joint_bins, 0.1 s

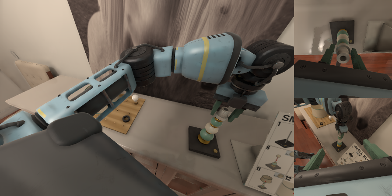R joints 99 59 -18 107 -63 95 -26, 406 -276 467, 36 75 -56, 93 -22 31, 110. L joints 121 2 -86 71 -81 97 71, 508 -40 214, 1 -1 -100, 3 -100 1, 46. Torso joints 458. Base. Head 35 41. Camera 150 49 503, 62 44 -65, 58 -82 0

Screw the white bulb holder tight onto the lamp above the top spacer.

128 128 128 128 128 128 128 255 129 128 126 128 129 128 167 107 128 128 128 128 128 128
